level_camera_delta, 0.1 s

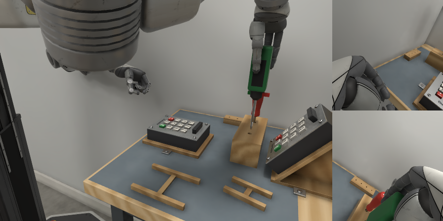R 226 94 550, 0 100 0, 51 0 86, 36, tips 14 23 134, 25 74 135, 6 75 135, -11 75 131. L -94 250 815, 32 69 -65, -85 -9 -51, 3, tips 17 -36 122, 18 -65 124, 7 -47 81, -11 -44 71. Base. Camera 1230, 0 36 93, 100 -1 0

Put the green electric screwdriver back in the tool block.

R500515501500500500485t500543484i497477492m499487496r501495499 L500500500500500500501t500501500i500500500m500500500r500500501 B500500500
